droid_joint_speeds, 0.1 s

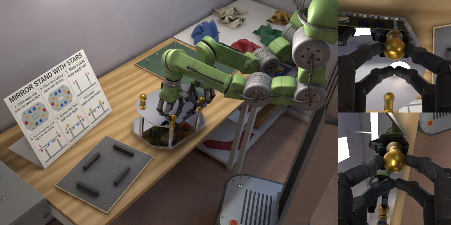R joints -40 3 40 76 105 165 -18, 416 82 149, 0 1 -100, -96 29 0, 25, tips 18 -20 146, 18 21 146, -18 7 142, -18 -7 142. L joints 1 -15 80 41 130 135 14, 508 207 149, -1 0 -100, 42 91 0, 25, tips 18 20 147, 18 -21 147, -18 -7 142, -18 7 142. Torso joints 728. Base. Camera 262 1407 1172, 16 -76 -64, -96 -27 8

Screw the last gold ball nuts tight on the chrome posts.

[0.09, 0.03, 0.02, -0.05, 0.00, 0.00, 2.10, 0.92, 0.000, 0.000, 0.000, 0.000, 0.000, 0.000, 0.000, 0.000, 0.000, 0.000, 0.000, 0.000, -0.07, -0.19, 0.22, -0.07, 0.04, -0.08, -1.90, 0.92, 0.000, 0.000, 0.000, 0.000, 0.000, 0.000, 0.000, 0.000, 0.000, 0.000, 0.000, 0.000, -0.004, 0.000, 0.000, 0.00]
